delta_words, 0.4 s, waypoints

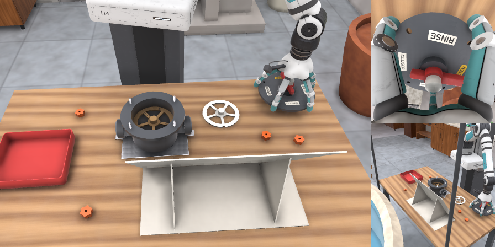R 340 675 717, 0 100 0, 60 0 80, 158, tips 0 -97 142, 94 -32 140, 58 79 142, -57 78 142, -91 -30 142. Camera 724, 1 76 65, 100 -1 0

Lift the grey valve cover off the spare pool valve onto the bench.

R down 13t501522507i464510509m484476507r517476507l528508508
